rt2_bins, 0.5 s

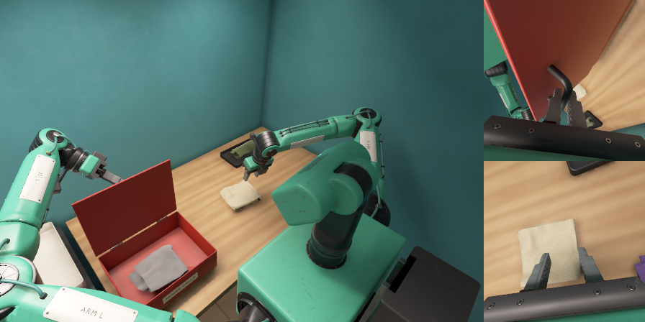R 525 -276 98, 35 -3 -94, -18 -98 -3, 44. L 606 186 274, -48 -58 -66, 81 0 -58, 10. Base. Camera -63 374 841, 56 -56 -61, -69 -72 3

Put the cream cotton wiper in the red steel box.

0 132 120 101 127 124 123 160 128 128 128 128 128 128 235 128 128 128
